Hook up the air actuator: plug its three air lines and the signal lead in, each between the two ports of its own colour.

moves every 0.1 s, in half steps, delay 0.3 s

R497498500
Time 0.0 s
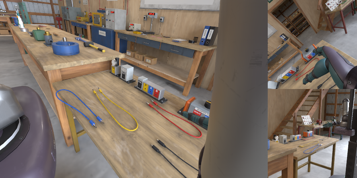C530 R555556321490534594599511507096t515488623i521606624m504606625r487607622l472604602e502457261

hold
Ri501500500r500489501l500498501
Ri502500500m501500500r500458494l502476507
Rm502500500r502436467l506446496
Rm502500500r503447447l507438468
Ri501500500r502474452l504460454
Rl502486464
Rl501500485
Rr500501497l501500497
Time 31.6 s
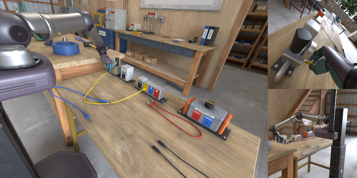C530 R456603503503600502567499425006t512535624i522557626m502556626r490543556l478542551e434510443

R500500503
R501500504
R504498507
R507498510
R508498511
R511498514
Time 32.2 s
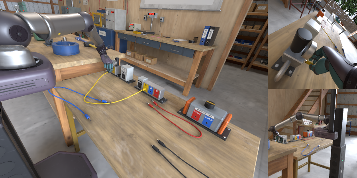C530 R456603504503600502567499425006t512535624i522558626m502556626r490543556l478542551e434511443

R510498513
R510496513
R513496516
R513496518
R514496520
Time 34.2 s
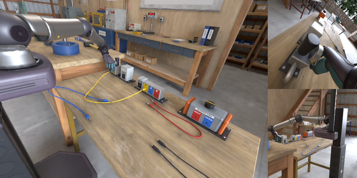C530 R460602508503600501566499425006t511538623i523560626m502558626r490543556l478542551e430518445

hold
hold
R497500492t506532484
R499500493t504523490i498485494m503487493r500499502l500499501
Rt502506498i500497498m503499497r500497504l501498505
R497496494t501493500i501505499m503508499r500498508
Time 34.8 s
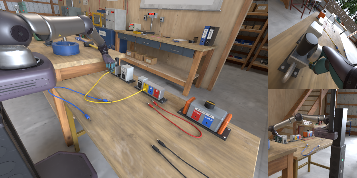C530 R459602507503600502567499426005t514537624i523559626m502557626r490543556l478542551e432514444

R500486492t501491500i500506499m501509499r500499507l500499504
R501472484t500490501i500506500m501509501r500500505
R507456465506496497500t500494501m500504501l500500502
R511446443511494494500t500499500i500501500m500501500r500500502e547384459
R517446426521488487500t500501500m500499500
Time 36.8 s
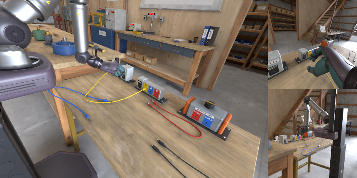C530 R484580438540580544591467477022t515528624i524565625m506565625r490540567l479539559e439463419

R569498363463468508500
R568502361470466504500
R569504363475466500500
R569508363477466497500
R568512364480466494500
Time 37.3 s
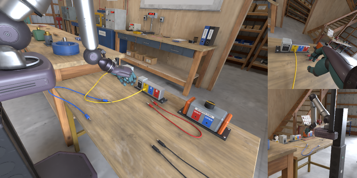C530 R500579406527594521595471511022t515528624i524565625m506565625r490540567l479539559e447454400

R571514367483466497500
R572518368482464501500
R575522371482464510500
R575528371483464520500
R579534373489466528500e558568436
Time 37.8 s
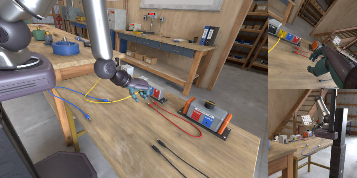C530 R517582374524596512587473540022t515528624i524565625m506565625r490540567l479539559e461457379

R582542376492466534500e568596446
R574552395493470533500e566608453
R561558422496480524500
R542550452499490513500
R525536477
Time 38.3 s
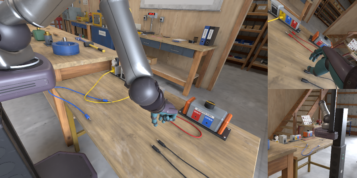C530 R536592343501600506574495567022t515528624i524565625m506565625r490540567l479539559e477475360

R513520493
hold
hold
hold
hold
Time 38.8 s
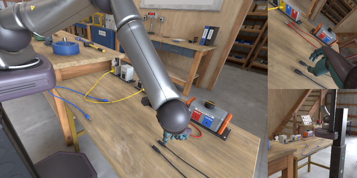C530 R542600337495600505571500570022t515528624i524565625m506565625r490540567l479539559e482487356

hold
hold
R496496501
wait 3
R492502508494504494500
R487506516489512489500
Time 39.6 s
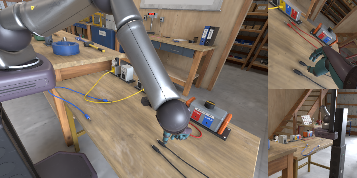C530 R542600337495600505571500570022t515528624i524565625m506565625r490540567l479539559e482487356

R484512518483518486500
R484516516482520484500
R487528510486514489500
R492540506492508492500
R496542501
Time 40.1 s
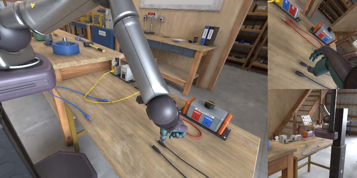C530 R541601339502600498577500564022t515528624i524565625m506565625r490540567l479539559e481483359

R497534500499502499500
R497520500
R497514500
hold
hold
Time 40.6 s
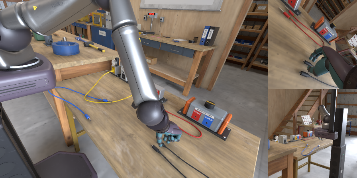C530 R540610340506600493580500560022t515528624i524565625m506565625r490540567l479539559e482486361

hold
R501498499510492507500
R503500497518486516500
R503500494520484517500
R499500496517486514500
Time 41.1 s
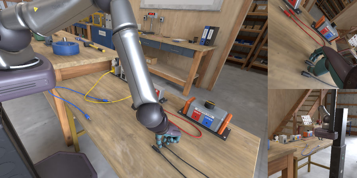C530 R540611340505600494579499561022t515528624i524565625m506565625r490540567l479539559e483487360

hold
R496498499504496504500
hold
hold
hold
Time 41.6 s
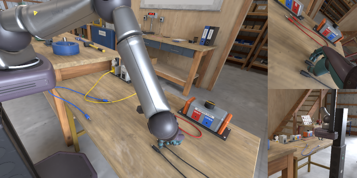C530 R540611340496600505573499568022t515528624i524565625m506565625r490540567l479539559e484492356

R499500501t500505500i500495500m500495500
hold
Rt500505500i500495500m500495500
Rt500505500i500495500m500495500
Rt500504500i500495500m500495500
Rt500504500i500494500m500495500
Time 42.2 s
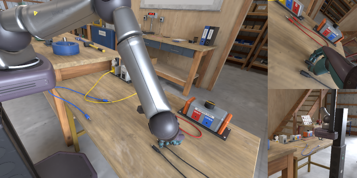C530 R541611340495600505573500568013t515532624i524561625m506561625r490540567l479539559e484493356

Rt500501499i500498499m499500500
R496502499t501509497i499496498m500498498r500500499l500500499
Rt502517494i498493497m500495497r500500497l500500497
R497498500t502522492i498490496m500492496
R497486500t502520493r500500497
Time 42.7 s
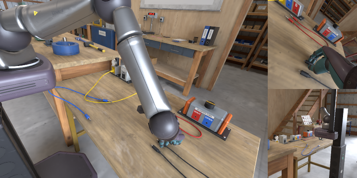C530 R541611340495600505573500568008t515534624i524557626m506558625r490540566l479539559e484493356

R497472503501502499500m499491496r500500497l501501498
R492448508500506492500l501501498
R487432518500512483500i497490496r500500497l501501498
R477426531501518470500r500500497l500500498
R470430541503524460500
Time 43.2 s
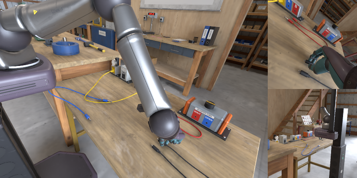C530 R540607340497600506574499567006t515536624i524557625m506557624r490540562l479540555e483489356

R463438551506530452500r500500497l500500498
R459448558510532448500
R458458565517534449500
R455464571523536452500m499492497r499501499l500501499
R452468582530538462500
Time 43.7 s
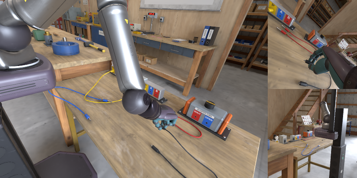C530 R535592350529596507581472551006t515536624i523557625m506557624r491540558l479540553e474471358

R446472593537542475500
R446476605540542494500m500492496r500501499l500501499
R448484609541544510500
R449490616541544518500
R448498620541544521500r500502499
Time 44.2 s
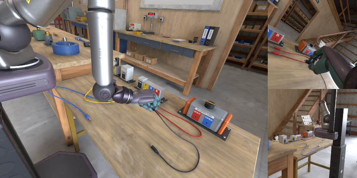C530 R526585368554583513581444519006t515536624i523557625m506557625r490541557l479541552e474471361

R448504623540544523500
R450510623538546524500
R456516623531548528500
R460522622525548534500e487500558
R469526616513546541500e489502551
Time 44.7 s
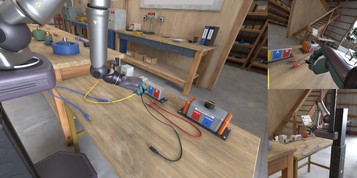C530 R515584395548585522587458474006t515536624i523557625m506557625r490543556l478542551e471467373

R475528607504544547500e494512545
R483532602493540549500e503528545
R489536599487538549500e517552548
R496540589483534545500e525574551
R501544578483530537500
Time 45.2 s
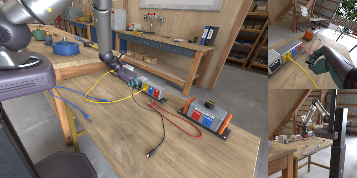C530 R507590422530594519578487439006t515536624i523557625m506557625r490543556l478542551e468467386

R507542558489520523500
R511536542
R513526524
R510516513500500500500
R507508504
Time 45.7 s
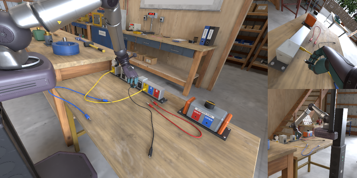C530 R506600440505600504564500423006t515536624i523557625m506557625r490543556l478542551e473482398

hold
hold
hold
hold
hold
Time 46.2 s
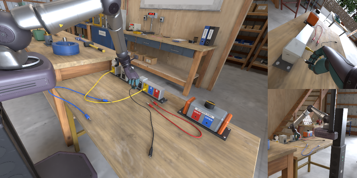C530 R508603443505600504564500423006t515536624i523557625m506557625r490543556l478542551e474488401

R500498497
R501498496
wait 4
R501498501
R504498504
R507500507499502501500
R510500507
R510498507
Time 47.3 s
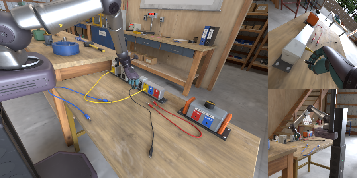C530 R508603443505600504564500423006t515536624i523557625m506557625r490543556l478542551e474488401

R508498506500502500500
R507498507500502500500
R507500507
R508498508
R510498507
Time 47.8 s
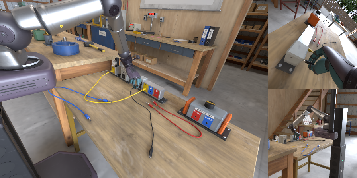C530 R511603445504600503562500422006t515536624i523557625m506557625r490543556l478542551e474490402

R508498506
R508498506500502500500
R507498507
R507498510
R508498511
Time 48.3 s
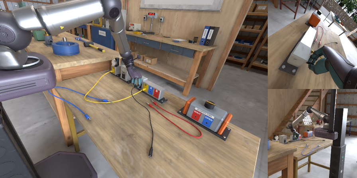C530 R513603447504600503562500422006t515536624i523557625m506557625r490543556l478542551e474492403

R510498516
R511498517t505518493m499490495
R510498518
hold
R508498514t504518493m501491496
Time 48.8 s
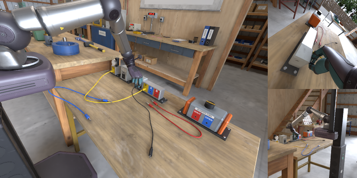C530 R514603448503600502561499421005t513537624i523558625m506557625r490543556l478542551e474493404

hold
hold
hold
Rt504507498i499493498m499495498
Rt503501500i500496499m499498499r500499501l500499501
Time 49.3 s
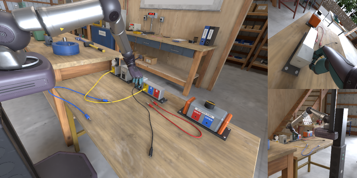C530 R515603449503600502561499421005t512538623i523558625m506558625r490543556l478542551e474494405

R499500504t503499500i500497499m500499499r500499502
R500500500t503494502i501502500m500503500r500498504l501499503
R499498499t502488502i501507500m500508501r500497505l501497504
Rt501486502i500509500m500510501r500499507l500499504
R499498496t501487502i500508500m500507501r500500504l500499503
Rt500494501r500501503l500500502
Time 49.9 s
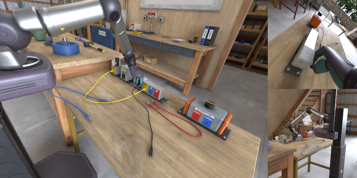C530 R516602450504600502561499421000t514542622i523557625m506556624r490542558l478541552e474494405

R499498496i500501500r500500502
Rl500500502
Rt500501500r500500502
hold
Rl501500502
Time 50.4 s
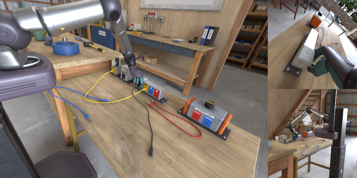C530 R515602450504600503562500421022t515528625i524566625m506565625r490540565l478539558e474493404

hold
R499500496501498499500
R494504492507494493500
R492506489510492487500
R489508486513492484500
R489508489511492486500
R492506489510492490500
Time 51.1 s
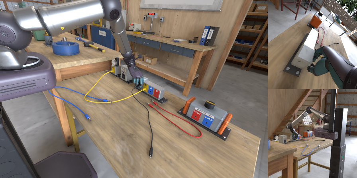C530 R515603449507600506564500423022t515528625i524566625m506565625r490541566l479539560e474491403

R494504492507494493500
R496502493
R497500497503498497500
hold
hold
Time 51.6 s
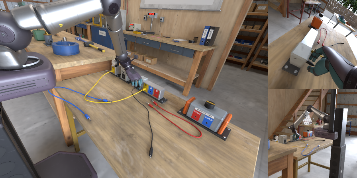C530 R513604447514598513568500426022t515528625i524566625m506565625r490541566l479539560e473488402

hold
Rt500505500i500496500m500495500
hold
Rt500505500m500495500
Rt500505500i500496500m500495500
Rt500505500m500495500
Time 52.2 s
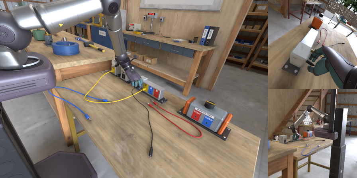C530 R513604447515598514568500427018t515530625i524564625m506563625r490541566l479539560e473488402

Rt500500499i500496501m500495500
Rt500499499i500496500m500499499
Rt501511497i499497499m500496498r500500499l500500499
R499500499t502523492i498493496m499492495r500500497l500500497
Rt503532487i498489495m499488494
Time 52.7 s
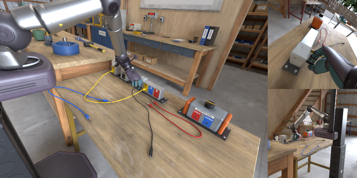C530 R513604447515598514568500427009t515533625i524559626m506557626r490541566l479539560e473488402

Rt503529488i498488495r500500497
Rt503527488i498487495m500487493r500500497l501501497
hold
Rr500500497
Rr499500497l500500498
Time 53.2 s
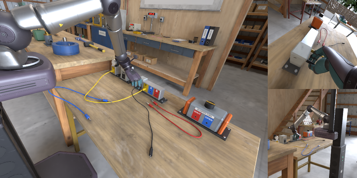C530 R513605447515598514568500427005t515537624i523559625m506557625r490541563l479539557e473488402

hold
Rr500501497l500500498
hold
R501498499499500501500t504528487i498486494m497485492r500501498l500501498
R503496500493500507500
R504494501487500513500
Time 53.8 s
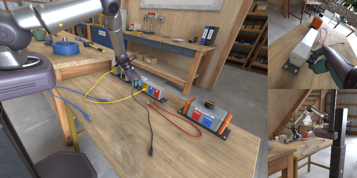C530 R513605447515598514568500427005t515537624i523559625m508557625r490541559l479540553e473488402

R504492501484500516500t504530486r500501499l500501499
R503492503489500514500
R506496506
R507498507
R508498511500500500500
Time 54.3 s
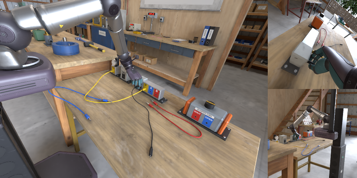C530 R514604447509599507568499427005t514537624i524558625m503557625r490542557l478541551e473490402

R510498516
R511496517
R513496518
R513496518
R511496520
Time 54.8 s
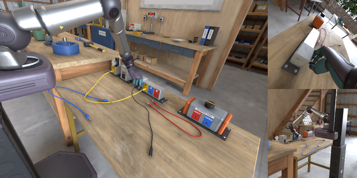C530 R514604448505600504568500427005t511538624i524558625m503557625r490542556l478542551e474492403

R510494518
hold
hold
R506492517t510530485i497485494m503482491r499501500
R503492517t511532484i497484494m503481490
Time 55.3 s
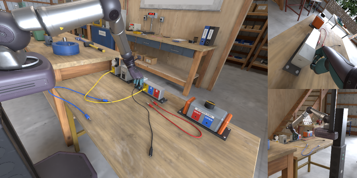C530 R515604449504600503567499426005t508539623i524558625m502559626r490542556l478542551e474493404

R503490520
Rt511532484i497483493
R504494516
R508494517
hold
